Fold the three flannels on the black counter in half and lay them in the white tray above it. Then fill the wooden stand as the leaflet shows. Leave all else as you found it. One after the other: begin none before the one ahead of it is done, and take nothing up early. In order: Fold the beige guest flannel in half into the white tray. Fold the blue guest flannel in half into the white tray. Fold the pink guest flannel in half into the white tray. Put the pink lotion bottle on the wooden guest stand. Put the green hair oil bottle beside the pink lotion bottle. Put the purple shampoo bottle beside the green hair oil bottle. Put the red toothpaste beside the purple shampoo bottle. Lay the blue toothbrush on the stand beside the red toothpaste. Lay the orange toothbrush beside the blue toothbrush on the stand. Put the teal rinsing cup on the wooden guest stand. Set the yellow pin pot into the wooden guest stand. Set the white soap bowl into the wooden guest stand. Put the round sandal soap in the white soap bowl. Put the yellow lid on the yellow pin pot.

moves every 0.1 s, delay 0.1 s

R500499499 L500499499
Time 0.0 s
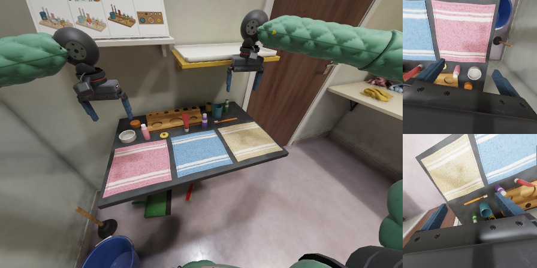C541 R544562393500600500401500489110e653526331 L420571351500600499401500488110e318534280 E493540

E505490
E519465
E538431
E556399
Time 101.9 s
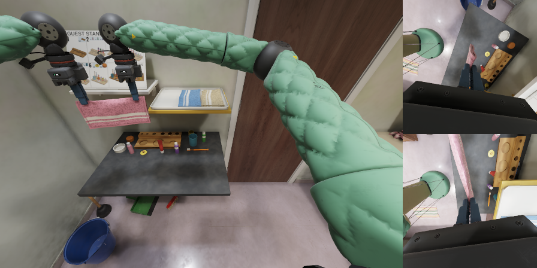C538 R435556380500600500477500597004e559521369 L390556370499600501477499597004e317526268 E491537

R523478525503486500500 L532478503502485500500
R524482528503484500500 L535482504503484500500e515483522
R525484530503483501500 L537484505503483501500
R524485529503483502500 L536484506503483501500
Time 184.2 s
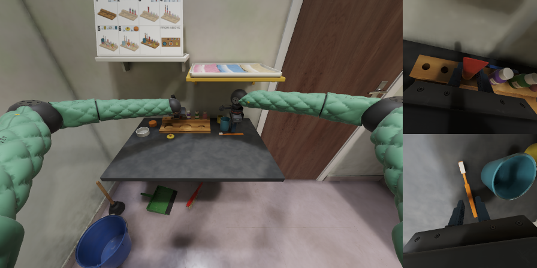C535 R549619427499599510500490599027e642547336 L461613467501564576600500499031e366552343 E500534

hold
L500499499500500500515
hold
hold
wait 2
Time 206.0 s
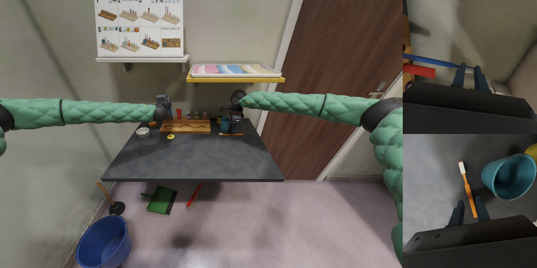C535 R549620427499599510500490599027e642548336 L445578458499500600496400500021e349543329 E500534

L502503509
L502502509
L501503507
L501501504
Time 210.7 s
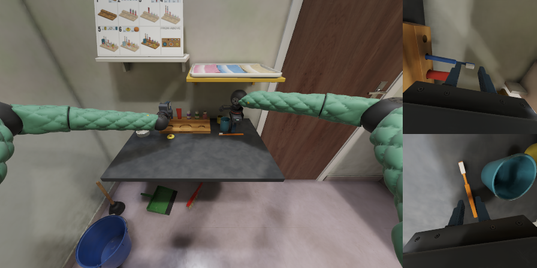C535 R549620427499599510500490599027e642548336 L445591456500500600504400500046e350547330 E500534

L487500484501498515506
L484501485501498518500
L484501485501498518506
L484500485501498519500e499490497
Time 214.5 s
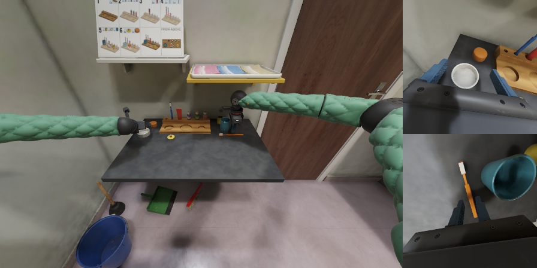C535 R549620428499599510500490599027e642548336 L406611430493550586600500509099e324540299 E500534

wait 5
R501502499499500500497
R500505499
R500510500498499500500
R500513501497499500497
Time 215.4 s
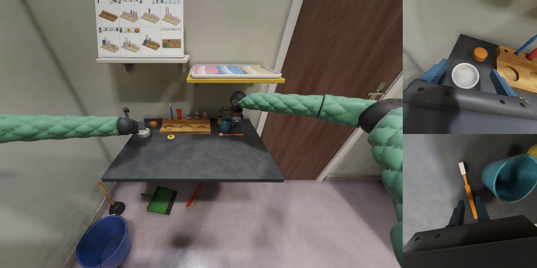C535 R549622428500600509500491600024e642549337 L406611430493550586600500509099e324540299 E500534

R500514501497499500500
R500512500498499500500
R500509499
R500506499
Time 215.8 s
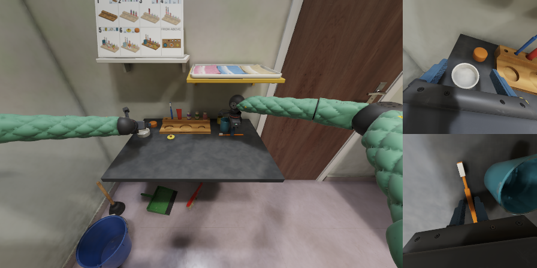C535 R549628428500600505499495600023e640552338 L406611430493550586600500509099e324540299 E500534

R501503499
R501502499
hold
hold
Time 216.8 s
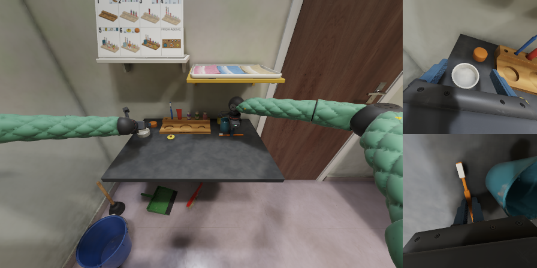C535 R549630428500600505498495600012e639553339 L406611430493550586600500509099e324540299 E500534

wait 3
R501496499
R501494499
R501489498
R501486497
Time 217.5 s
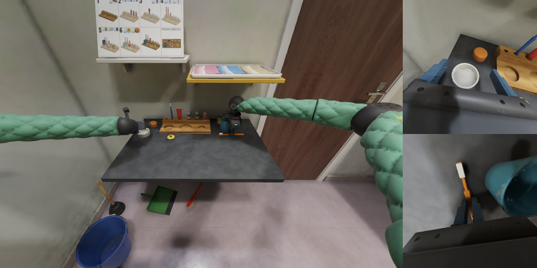C535 R549629428500600505499495600011e640553339 L406611430493550586600500509099e324540299 E500534

R499483496500501502500
R497483496500502503500
R493483496500504507500
R489485495501507510500
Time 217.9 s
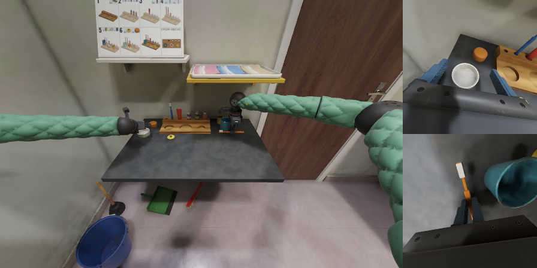C535 R548622427497600505501495600011e641551338 L406611430493550586600500509099e324540299 E500534

R486486494501509513500
R484486494501509515500
R483486494501510515500
R484486494502510515500e508510494
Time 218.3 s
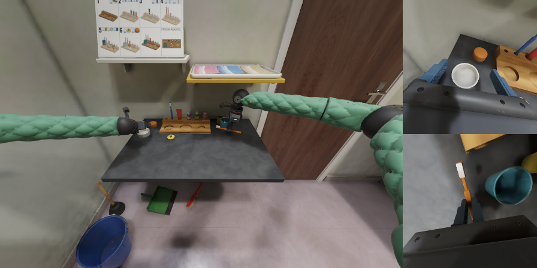C535 R541617425479597508514495599011e645553335 L406611430493550586600500509099e324540299 E500534

R484485494502510515500e507508494
R484485494502509515500 Le504500506
R485487495501509514500
R486484496501509514500
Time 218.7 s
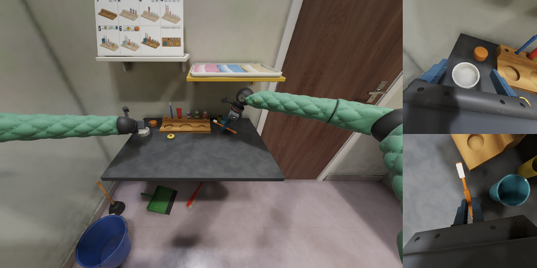C535 R534610423461591515529497596011e650554331 L406610430493550586600500509099e324540299 E500534

R490491496501507511500
R494493497501504507500
R497495498
hold
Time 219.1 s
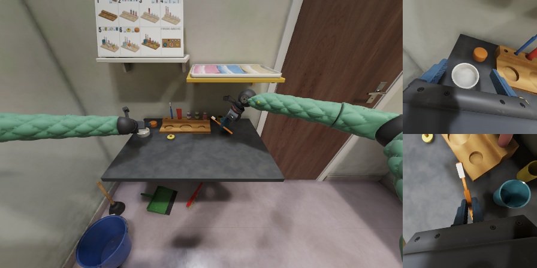C535 R530607422451585519537500593011e652557328 L406611430493550586600500509099e324539299 E500534

R500498499500500501500
hold
hold
R500499499
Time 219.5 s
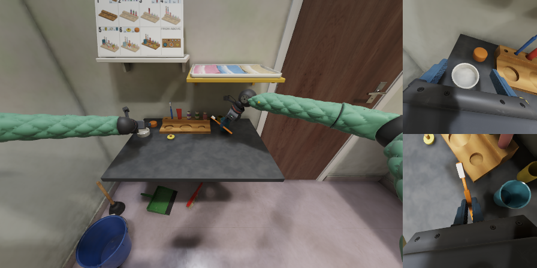C535 R530607422450585519537501593011e653557328 L406611430493550586600500509099e325539299 E500534

R497498499
R492498499501499501500
R487497500501498501500e489502511
R483496500501497502500e486500513
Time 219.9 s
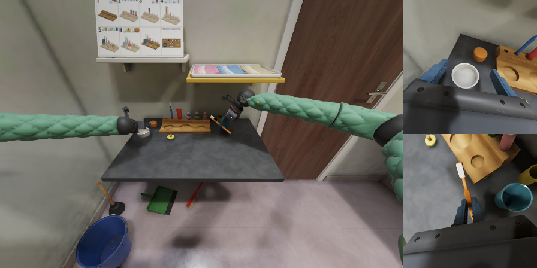C535 R527607422449584519536500593011e652558329 L406611430493550586600500509099e324539299 E500534

R479494501501497503500e484496513
R474494501501497504500e482497515
R470492502502497504500e479497517
R466491502502497505500e477494518 Le504502507
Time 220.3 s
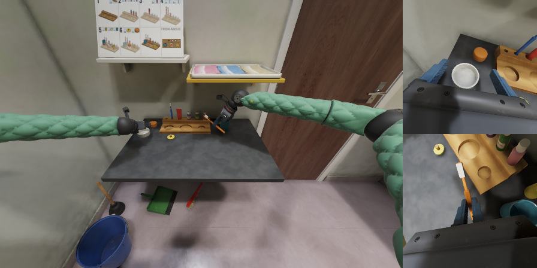C535 R517606423445582518532501595011e647555333 L406611430493550586600500509099e325539299 E500534

R461489502502497506500e473491520
R458487503502497507500e471487520
R455484504503497507500e469485520
R454483504503498508500e467483520
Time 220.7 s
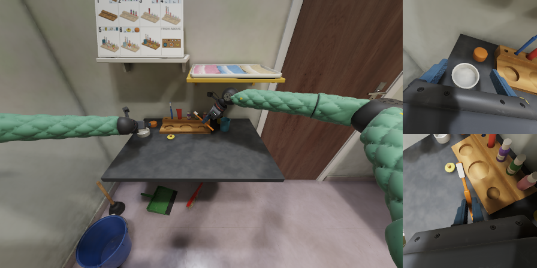C535 R501601425438576517528501596011e638549339 L406611430493550586600500509099e324540299 E500534

R453482504503500509500e465477519
R456481506503501509500e464472517
R460481507503502509500e465470514
R464482507503504508500e465470512
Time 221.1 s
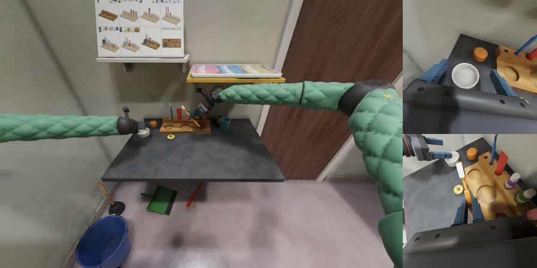C535 R481595428429567520528500596011e626538346 L406611430493550586600500509099e325540299 E500534

R467483508503505508500e464469510
R503499500500500500500
hold
hold
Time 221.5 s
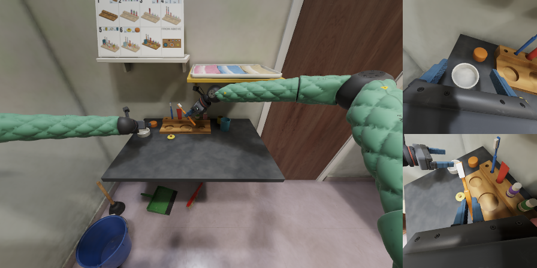C535 R477593429427565522529500596011e622532347 L406611430493550586600500509099e325540299 E500534

hold
hold
R501500497
R501502495
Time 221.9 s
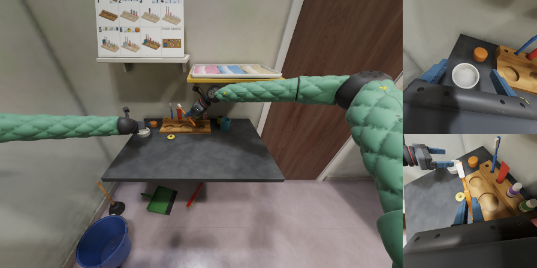C535 R477594428427565521529500596011e621532347 L406611430493550586600500509099e325540299 E500534

R501507493
R501510491
R499511490500500502500
R496510491501499504500
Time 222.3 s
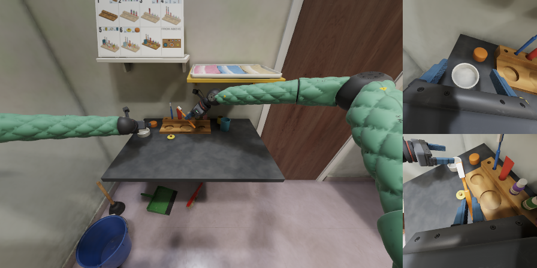C535 R477597426427565522529500596011e622533347 L406611430493550586600500509099e325540299 E500534

R492507494502498507500
R489503497503498511500
R487500498503498513500
R486500499503497513500
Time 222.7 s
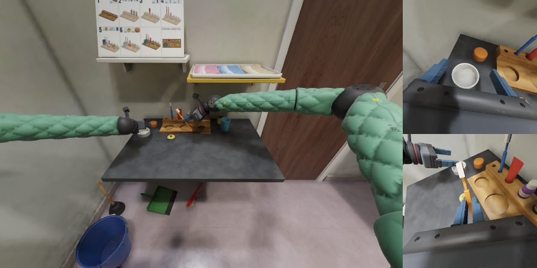C535 R473600424420556521526501596011e624542348 L406611430493550586600500509099e325540299 E500534

R485500499503497514500
R485499499504497515500
R486499499504498515500
R486499498504498514500
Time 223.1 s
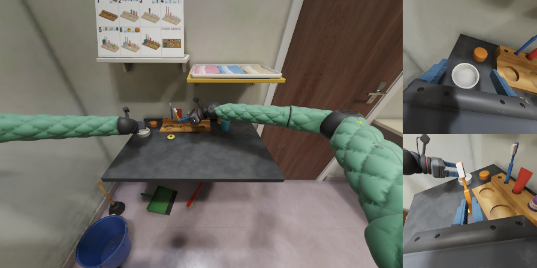C535 R467600424410538520522501598011e625563348 L406611430493550586600500509099e325540299 E500534

R486498500503499513500
R487498502503501512500
R488497507503505509500
R488496511502509507500
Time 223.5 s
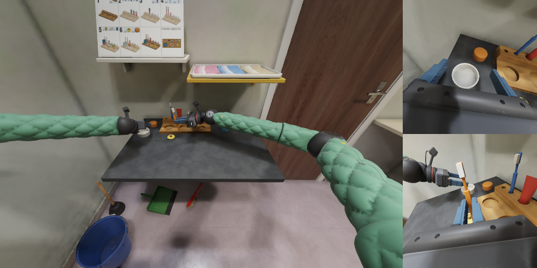C535 R461601425404521521522500598011e622585347 L406611430493550586600500509099e325540299 E500534

R487495513502512505500
R488495514502514504500
R489494514502514503500
R490494515501514502500
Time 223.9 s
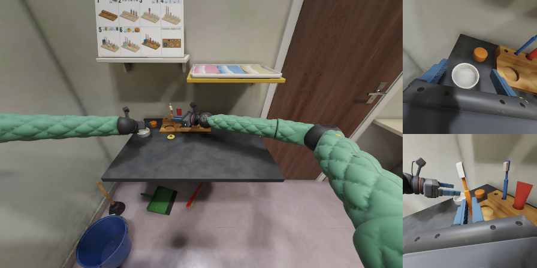C535 R455599431408513538538500592011e617578350 L406611430493550586600500509099e325540299 E500534

R491495515501514502500
R492495514501513502500
R495497510501510502500
R498497506500506501500
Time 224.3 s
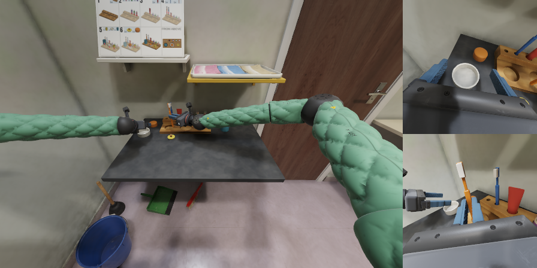C535 R452598438417509554555500584011e607552356 L406611430493550586600500509099e325540299 E500534

R499497502500503501500
R500498500
hold
hold
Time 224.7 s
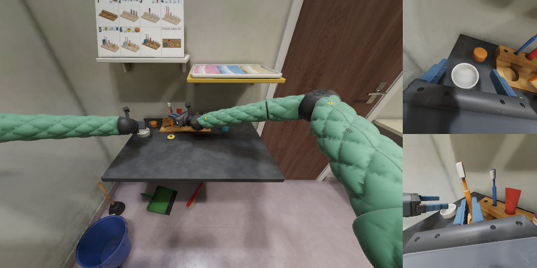C535 R451598439419508558558500581011e603548357 L406611430493550586600500509099e325540299 E500534

hold
hold
R501497498
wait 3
R499497500500502500500
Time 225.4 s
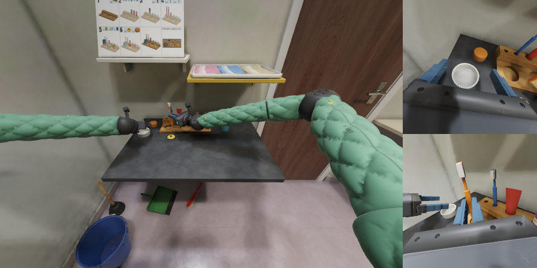C535 R451598439419508558558500582011e603548357 L406611430493550586600500509099e325540299 E500534

R497496503501505500500
R494495506501510500500
R492495509501513501500
R490494510501515501500
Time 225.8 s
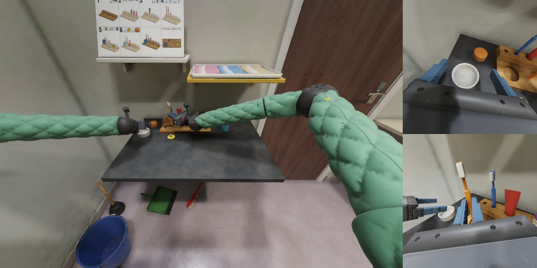C535 R449597441425507565565500576011e595540358 L406611430493550586600500509099e325540299 E500534

R490495512501517501500
R490494512501517501500
R490495511501517501500
R491493511501517501500
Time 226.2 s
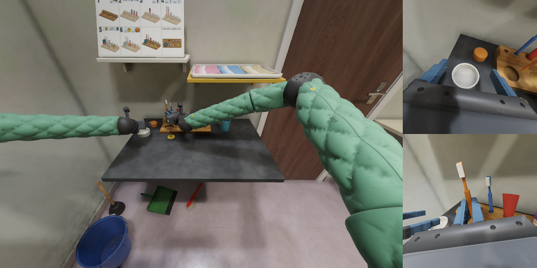C535 R445596446439506579579500562011e584535360 L406611430493550586600500509099e325540299 E500534

R491494511501517501500e457498504
R492495512501516500500e459504504
R493496515502514500500e462510504
R495498519502512501500e465515504
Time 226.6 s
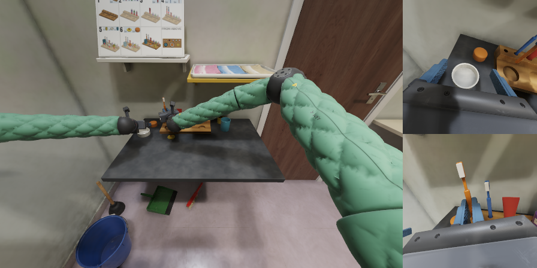C535 R441594451458504591591500542011e570532362 L407611430493550586600500509099e326540299 E500534

R497500522502511501500
R498501521502509501500
R497501518502506501500
R499502513501504501500
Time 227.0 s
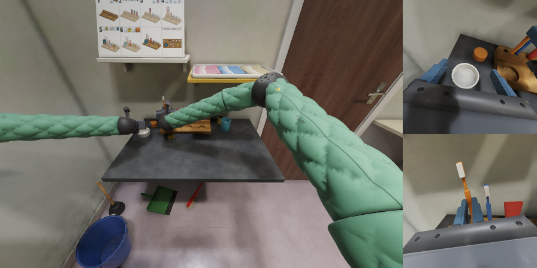C535 R439595460473501596596500527011e559537362 L407611430493550586600500509099e326540299 E500534

R499502508
R500500505
R500500503
hold
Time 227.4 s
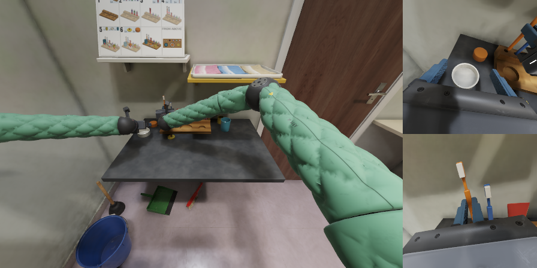C535 R438596465477500597597500523011e555540363 L407611430493550586600500509099e326540299 E500534

hold
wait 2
R502498499
hold
hold
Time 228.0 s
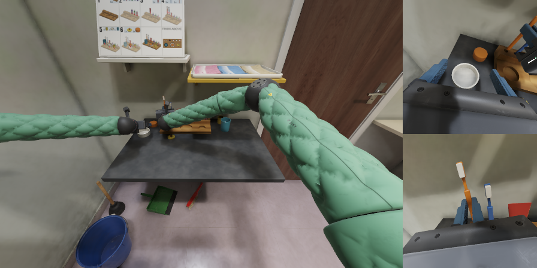C535 R438597465477500597597500523011e555540363 L407611430493550586600500509099e326540299 E500534

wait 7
R501499499
R500500499
R500501499
R500501499
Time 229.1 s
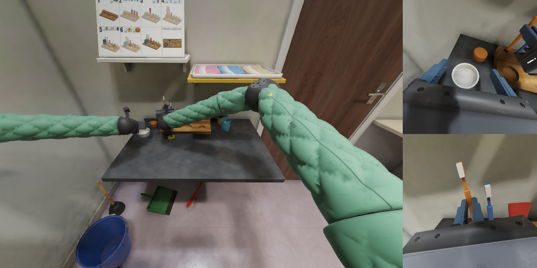C535 R438597465476500597597500524011e555541363 L407611430493550586600500509099e326540299 E500534

R500502499
R500503499
R501504499
R501503499
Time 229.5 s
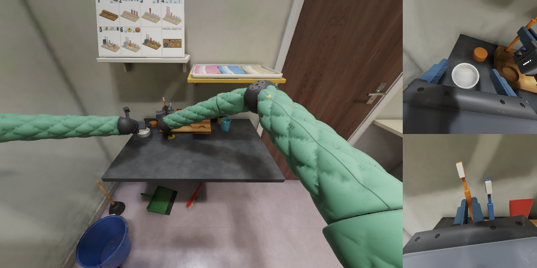C535 R438599465477500597597501523011e554542363 L407611430493550586600500509099e326540299 E500534

R501501499
hold
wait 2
R501500499
R501503499e491508500
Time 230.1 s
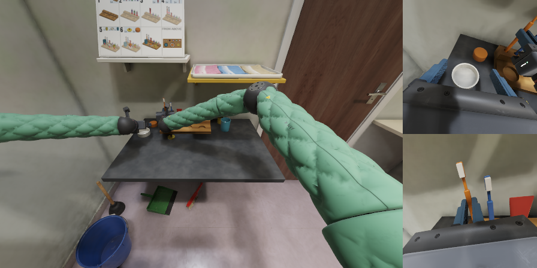C535 R438600465476500597597501523011e554543363 L407611430493550586600500509099e326540299 E500534

R501507499
R501509499
R501510499
R501509499
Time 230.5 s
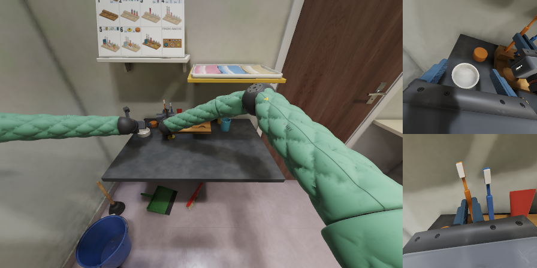C535 R438604465477500597597500523011e553544363 L407611430493550586600500509099e326540299 E500534

R501507498
R501505498
R501503499
R501501499
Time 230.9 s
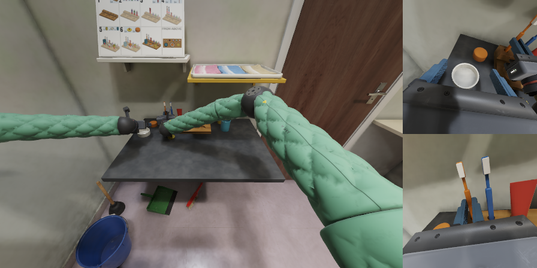C535 R438607465477500597597500523011e553547363 L407611430493550586600500509099e326540299 E500534

hold
hold
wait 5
R501498499500500500515
hold
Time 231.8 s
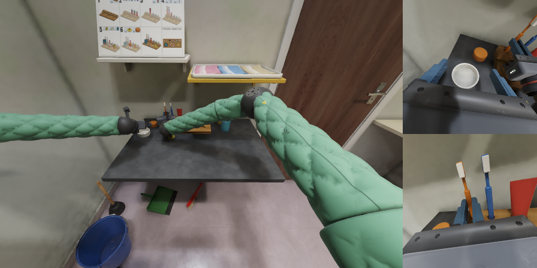C535 R438608465476500597597500524011e553548364 L407611430493550586600500509099e326540299 E500534

hold
hold
R502497496
R503498492
